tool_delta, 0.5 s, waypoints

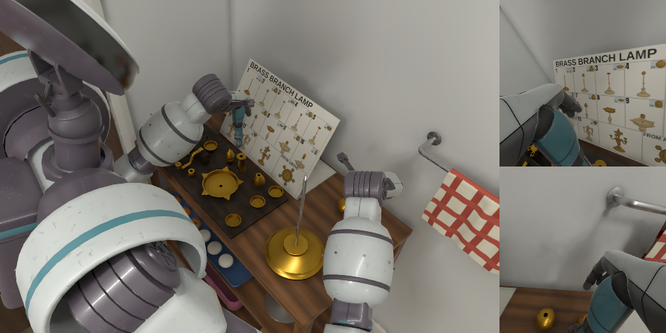R 339 949 752, -11 94 32, 93 -2 37, 48, tips 22 10 153, 22 103 155, 8 54 93. L -20 927 1020, 18 98 -2, -14 1 -99, 119, tips 21 14 152, 30 -130 154, 6 -130 154. Base. Camera 1117, 0 74 67, 100 0 0

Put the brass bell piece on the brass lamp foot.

R475510518498509505489t500509500i500490500m500500500 L500500501500500499500t500500500i500500500 B500500500
